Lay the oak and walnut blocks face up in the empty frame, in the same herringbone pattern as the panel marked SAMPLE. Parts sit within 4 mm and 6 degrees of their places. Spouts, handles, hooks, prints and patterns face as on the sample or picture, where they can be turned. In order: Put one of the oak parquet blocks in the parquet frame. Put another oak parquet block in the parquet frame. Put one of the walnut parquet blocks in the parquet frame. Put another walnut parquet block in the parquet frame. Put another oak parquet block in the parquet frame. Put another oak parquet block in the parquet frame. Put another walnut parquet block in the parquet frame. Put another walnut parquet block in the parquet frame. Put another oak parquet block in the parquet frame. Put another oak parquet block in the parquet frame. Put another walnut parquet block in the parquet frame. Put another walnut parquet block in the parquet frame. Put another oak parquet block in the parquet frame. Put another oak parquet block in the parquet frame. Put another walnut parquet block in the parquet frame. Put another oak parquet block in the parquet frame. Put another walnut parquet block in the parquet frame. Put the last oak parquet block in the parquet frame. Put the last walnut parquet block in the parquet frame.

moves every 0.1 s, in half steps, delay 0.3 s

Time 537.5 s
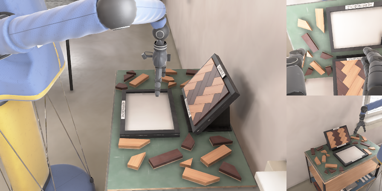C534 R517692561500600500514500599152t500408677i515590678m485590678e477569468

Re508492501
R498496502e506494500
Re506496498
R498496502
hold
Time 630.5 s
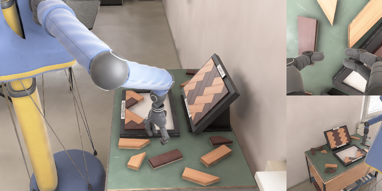C534 R517757525500600501450499586048t500464658i515535660m485535660e467611449

R517500461
R511498481
hold
hold
hold
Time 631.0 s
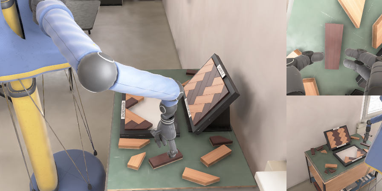C534 R524757510499600500457499590048t500464658i515535660m485535660e462610446

R498510502
R498526502
R498540502
R496544500
R496534500500502498500
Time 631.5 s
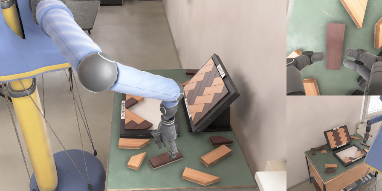C534 R524760510500600500457500590048t500464658i515535660m485535660e463611447

R498520500
hold
R496500502
Rt500504500i500496500m500496500
Rt500505500i500495500m500495500
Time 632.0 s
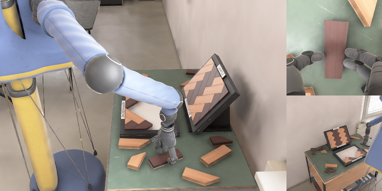C534 R524768510500600500458500591048t500464658i515535660m485535660e466613449

Ri500495500m500495500
Rt500501500i500498499m500498499
Rt500506498i500495498m500495498
Rt500505498i500497498m500497498
Rt500504499i500498499m500498499
Rt500504498m500497499
